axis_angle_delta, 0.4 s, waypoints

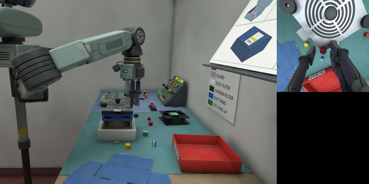R 621 -72 155, 0 0 -100, 57 82 0, 33. Base. Camera 592 -880 366, 7 98 -21, 100 -6 3

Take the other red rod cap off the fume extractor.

position: 0.0 0.0 0.0; rotation: -0.09 0.97 0.22 0.1; gripper: 0.8
base: -0.1 0.0 0.0
